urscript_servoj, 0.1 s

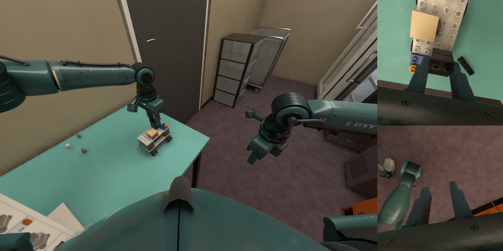R joints 95 67 -101 135 -93 84 33, 319 -242 113, 0 -1 -100, 56 -83 1, 30. L joints 101 26 -110 84 102 -76 15, 518 123 116, 1 0 -100, 63 77 0, 31. Torso joints 290. Base. Head -3 46. Camera 109 -4 499, 70 -4 -72, -5 -100 0
servoj([1.6653, 1.1778, -1.7709, 2.3529, -1.6263, 1.4739, 0.5832]) # right
rq_move(186) # right
servoj([1.7626, 0.4614, -1.9248, 1.4693, 1.7729, -1.3205, 0.2673]) # left
rq_move(183) # left
set_torso([0.290])
set_base([0.000, 0.000, 0.0000])
set_head([-0.0531, 0.7978])

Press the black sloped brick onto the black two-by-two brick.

servoj([1.6644, 1.1746, -1.7715, 2.3490, -1.6256, 1.4737, 0.5825]) # right
servoj([1.7566, 0.4530, -1.9538, 1.4647, 1.7786, -1.2929, 0.2650]) # left
rq_move(254) # left
set_base([0.000, 0.000, 0.0002])
